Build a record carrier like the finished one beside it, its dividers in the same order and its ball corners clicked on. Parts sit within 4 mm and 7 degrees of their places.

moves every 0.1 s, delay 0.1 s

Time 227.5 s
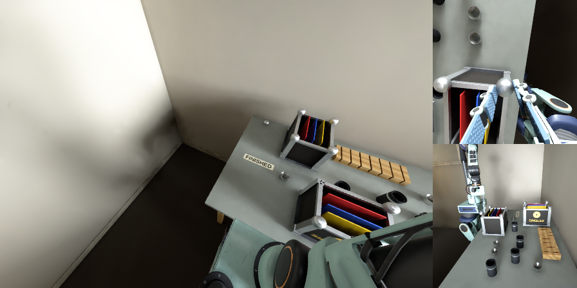C552 R634616247500600500489500401035e558501255 E528552

E498500
E482500
E454500
E420500
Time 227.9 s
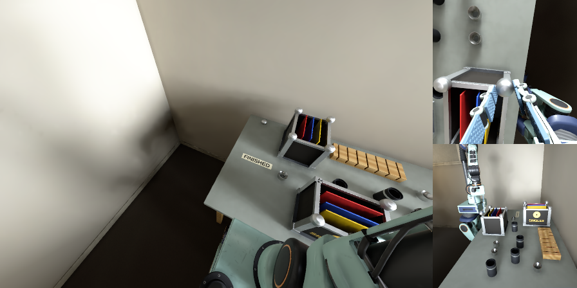C552 R632616262500600500499500400035e556501262 E522552

E391500
E375500
E375500
E391500
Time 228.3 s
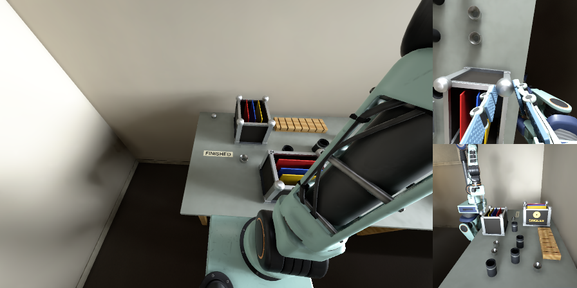C552 R600616324500600500549500413035e534501286 E492552

E422500
hold
hold
hold
